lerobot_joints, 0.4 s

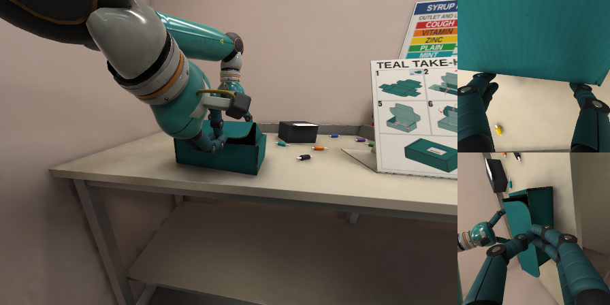R joints 136 5 -103 103 57 -86 -42, 444 161 102, 84 4 -54, -54 6 -84, 0, tips 0 -6 145, 12 3 146, -12 3 146. L joints 100 43 -66 49 -94 94 124, 645 215 66, -2 0 -100, -10 99 0, 120, tips 0 69 146, 12 -68 147, -12 -68 147. Torso joints 440. Base. Head 22 19. Camera 191 35 162, 88 35 -32, 37 -93 0
{"right_j1.pos": 136.3, "right_j2.pos": 5.1, "right_j3.pos": -102.9, "right_j4.pos": 102.7, "right_j5.pos": 57.0, "right_j6.pos": -85.7, "right_j7.pos": -41.9, "right_grip.pos": 0, "right_thumb_x.pos": 0.0, "right_thumb_y.pos": -5.8, "right_thumb_z.pos": 144.7, "right_index_x.pos": 11.5, "right_index_y.pos": 2.6, "right_index_z.pos": 146.1, "right_middle_x.pos": -11.5, "right_middle_y.pos": 3.2, "right_middle_z.pos": 146.2, "left_j1.pos": 99.7, "left_j2.pos": 42.7, "left_j3.pos": -66.2, "left_j4.pos": 49.4, "left_j5.pos": -93.7, "left_j6.pos": 94.3, "left_j7.pos": 123.8, "left_grip.pos": 95, "left_thumb_x.pos": 0.0, "left_thumb_y.pos": 69.0, "left_thumb_z.pos": 145.7, "left_index_x.pos": 11.5, "left_index_y.pos": -68.1, "left_index_z.pos": 146.8, "left_middle_x.pos": -11.5, "left_middle_y.pos": -67.5, "left_middle_z.pos": 146.5, "t1.pos": 440.3, "forward.pos": 0.0, "left.pos": 0.0, "turn_left.pos": 0.0, "pan.pos": 21.9, "tilt.pos": 18.6}

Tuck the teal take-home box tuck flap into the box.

{"right_j1.pos": 134.4, "right_j2.pos": 5.7, "right_j3.pos": -105.1, "right_j4.pos": 99.3, "right_j5.pos": 54.8, "right_j6.pos": -82.9, "right_j7.pos": -43.9, "right_grip.pos": 0, "right_thumb_x.pos": 0.0, "right_thumb_y.pos": -2.5, "right_thumb_z.pos": 143.6, "right_index_x.pos": 11.5, "right_index_y.pos": 0.5, "right_index_z.pos": 145.4, "right_middle_x.pos": -11.5, "right_middle_y.pos": -0.2, "right_middle_z.pos": 144.8, "left_j1.pos": 99.6, "left_j2.pos": 42.8, "left_j3.pos": -66.2, "left_j4.pos": 49.9, "left_j5.pos": -93.6, "left_j6.pos": 94.6, "left_j7.pos": 123.9, "left_grip.pos": 94, "left_thumb_x.pos": 0.0, "left_thumb_y.pos": 68.3, "left_thumb_z.pos": 145.7, "left_index_x.pos": 11.5, "left_index_y.pos": -67.2, "left_index_z.pos": 146.3, "left_middle_x.pos": -11.5, "left_middle_y.pos": -67.5, "left_middle_z.pos": 146.5, "t1.pos": 440.2, "forward.pos": 0.0, "left.pos": -0.1, "turn_left.pos": 0.0, "pan.pos": 21.7, "tilt.pos": 18.6}
